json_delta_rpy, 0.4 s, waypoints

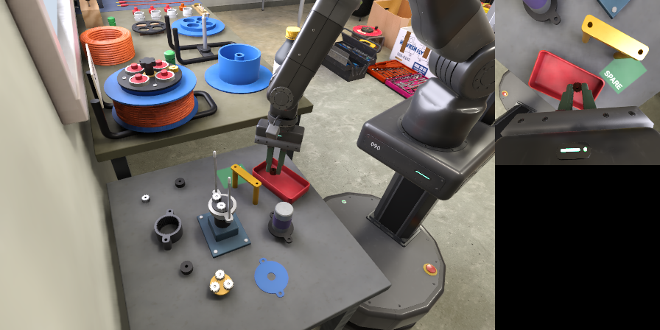R 397 -205 728, 14 10 -98, 59 -81 0, 16. Base. Camera 818 179 1265, -47 -55 -69, -78 62 4

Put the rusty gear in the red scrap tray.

{"arm": {"position": {"x": 0.5, "y": -0.5, "z": -21.6}, "grip": 0.00}, "base": {"forward": 0.1, "left": 0.0, "turn_left": 0.0}}
